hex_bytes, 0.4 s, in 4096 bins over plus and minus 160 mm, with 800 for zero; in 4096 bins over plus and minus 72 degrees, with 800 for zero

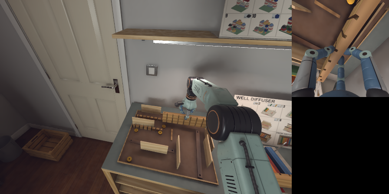R 273 583 563, 0 100 0, 25 0 97, 22, tips 0 -25 146, 13 10 144, -12 10 144. Base. Camera 1573, 0 60 80, 100 0 0

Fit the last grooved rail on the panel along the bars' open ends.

77E7D94CB800800800F3280080080081C8038007F27F8800800800800
